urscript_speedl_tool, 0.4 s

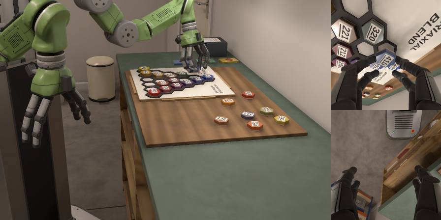R -240 407 819, 0 100 0, 59 0 81, 126, tips 18 -74 147, 18 74 147, -18 74 147, -18 -74 147. L 137 483 1538, 23 94 -26, 76 0 65, 38, tips 18 26 147, 18 -28 147, -18 -23 146, -18 23 146. Base. Camera 554, 1 40 92, 100 -2 0

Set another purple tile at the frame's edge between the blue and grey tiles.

speedl(in_tool([0.000, 0.001, 0.000, 0.00, 0.00, 0.00]), a=5) # right
rq_move(0) # right
set_thumb([0.000, 0.000, 0.000]) # right
set_index([0.000, 0.000, 0.000]) # right
set_middle([0.000, 0.000, 0.000]) # right
set_ring([0.000, 0.000, 0.000]) # right
speedl(in_tool([0.003, -0.001, 0.013, 0.00, 0.00, 0.00]), a=5) # left
rq_move(207) # left
set_thumb([0.000, 0.000, 0.000]) # left
set_index([0.000, 0.000, 0.000]) # left
set_middle([0.000, 0.000, 0.000]) # left
set_ring([0.000, 0.000, 0.000]) # left
set_base([0.000, 0.000, 0.000])
